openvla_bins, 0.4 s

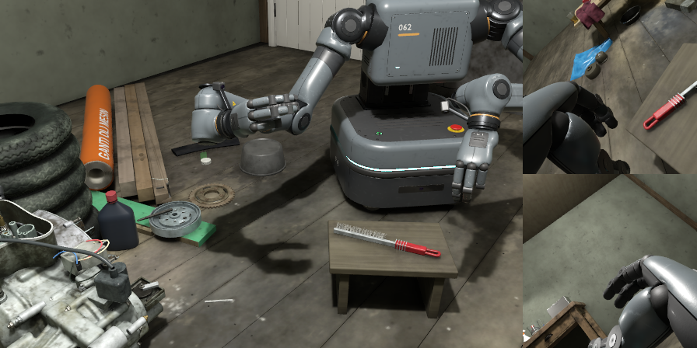R 59 -139 945, 98 -16 -9, -8 10 -99, 50, tips 17 13 123, 27 80 124, 6 80 124, -13 40 66. L 450 35 1054, 8 88 47, 47 -45 76, 42, tips 17 -17 124, 26 -76 125, 6 -76 125, -13 -40 66. Camera 859, -4 -87 -49

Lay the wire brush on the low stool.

done
